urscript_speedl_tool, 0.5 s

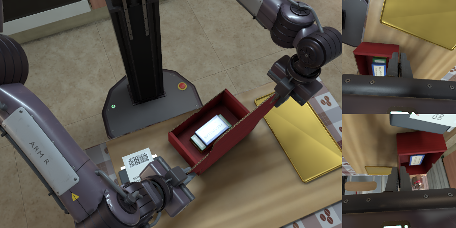R 38 681 148, 52 74 43, -63 0 77, 5. L 274 678 340, -9 99 -6, 63 1 -78, 4. Base. Camera 840, 0 91 41, 100 0 0

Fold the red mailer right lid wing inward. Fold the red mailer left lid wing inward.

speedl(in_tool([-0.001, 0.012, 0.001, 0.12, 0.00, 0.14]), a=5) # right
rq_move(251) # right
speedl(in_tool([-0.001, -0.009, 0.000, -0.03, 0.00, -0.20]), a=5) # left
rq_move(252) # left
set_base([0.000, 0.000, 0.000])
